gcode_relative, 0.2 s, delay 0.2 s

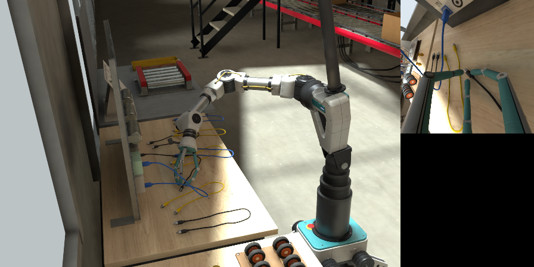R 740 25 27, 34 67 -66, -30 -59 -75, 21, tips 0 -17 199, 14 8 199, -15 9 199. Base. Camera 962 1562 986, -18 -88 -43, -97 23 -7

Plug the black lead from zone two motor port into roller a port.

G91 G1 X-2.0 Y-3.7 Z-7.6 A0.4 B-0.3 C-0.1 S16.6
M100 (thumb) 0.0 -0.1 1.3
